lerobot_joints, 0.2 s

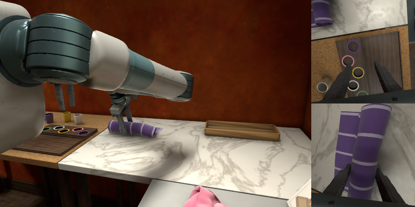R joints 71 23 -86 99 50 -84 -12, 671 -60 36, 38 -1 -93, -93 2 -38, 63. L joints 106 40 -111 115 -83 75 -18, 544 191 172, 0 0 -100, -100 0 0, 60. Torso joints 711. Base. Camera -255 -530 422, 92 31 -25, 31 -95 -4
{"right_j1.pos": 70.8, "right_j2.pos": 22.8, "right_j3.pos": -86.2, "right_j4.pos": 98.8, "right_j5.pos": 50.0, "right_j6.pos": -84.3, "right_j7.pos": -11.6, "right_grip.pos": 49, "left_j1.pos": 106.4, "left_j2.pos": 40.2, "left_j3.pos": -111.0, "left_j4.pos": 115.3, "left_j5.pos": -83.0, "left_j6.pos": 75.3, "left_j7.pos": -18.2, "left_grip.pos": 47, "t1.pos": 711.4, "forward.pos": 0.0, "left.pos": 0.0, "turn_left.pos": 0.0}

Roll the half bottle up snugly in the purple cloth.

{"right_j1.pos": 71.6, "right_j2.pos": 21.9, "right_j3.pos": -84.2, "right_j4.pos": 94.5, "right_j5.pos": 59.8, "right_j6.pos": -86.3, "right_j7.pos": -16.6, "right_grip.pos": 41, "left_j1.pos": 106.4, "left_j2.pos": 40.2, "left_j3.pos": -111.0, "left_j4.pos": 115.4, "left_j5.pos": -83.0, "left_j6.pos": 75.3, "left_j7.pos": -18.2, "left_grip.pos": 47, "t1.pos": 711.4, "forward.pos": 0.0, "left.pos": -0.1, "turn_left.pos": 0.0}
